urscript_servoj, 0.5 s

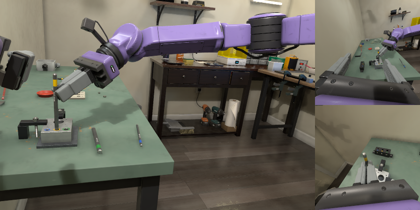R joints 80 30 90 64 126 52 -83, 670 -36 112, 23 83 -50, 97 -26 1, 7. L joints 143 61 18 124 -83 30 148, 560 172 225, 74 -67 -9, -66 -68 -33, 94. Torso joints 697. Camera 266 307 259, 44 -85 -30, -87 -48 8
servoj([1.4008, 0.5306, 1.5690, 1.1085, 2.1948, 0.9015, -1.4566]) # right
rq_move(236) # right
servoj([2.4930, 1.0709, 0.3123, 2.1579, -1.4522, 0.5164, 2.5787]) # left
rq_move(0) # left
set_torso([0.697])

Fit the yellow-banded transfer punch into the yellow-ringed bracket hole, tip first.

servoj([1.3747, 0.5201, 1.5747, 1.0890, 2.1992, 0.8962, -1.4821]) # right
rq_move(241) # right
